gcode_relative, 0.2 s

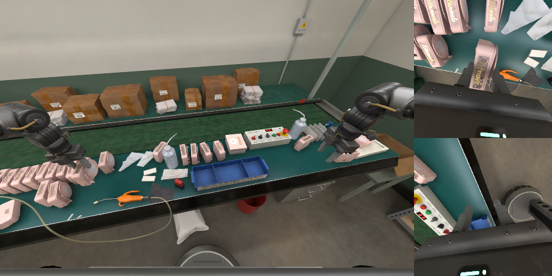R 514 -538 242, 0 0 -100, -100 -4 0, 50. L 483 578 193, 0 0 -100, 19 -98 0, 41. Base. Head 0 46. Camera 131 0 744, 70 0 -72, 0 -100 0

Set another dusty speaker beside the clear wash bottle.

T2 G91 G1 X-1.0 Y6.1 Z-2.4 A0.0 B0.0 C0.0 S35.3
